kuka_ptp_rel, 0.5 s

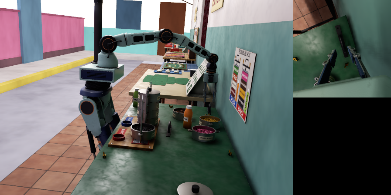R joints -15 74 0 43 0 60 -70, 703 182 95, 5 1 -100, 100 -8 5, 45. Torso joints 423. Base. Camera 496 -1684 548, -12 96 -25, 99 14 5

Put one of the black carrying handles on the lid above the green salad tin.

PTP_REL {A1 -0.29, A2 3.08, A3 0.22, A4 -5.68, A5 -0.07, A6 2.74, A7 -0.33}
